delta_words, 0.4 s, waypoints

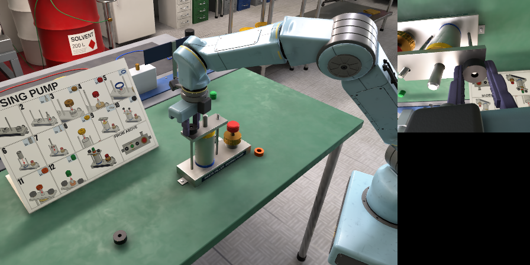R -9 516 731, 0 100 0, -65 0 -76, 29. Base. Camera 693, 0 59 80, 100 0 0

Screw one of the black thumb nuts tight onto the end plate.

R right 1 down 1 cw 1 open 10 B500500500
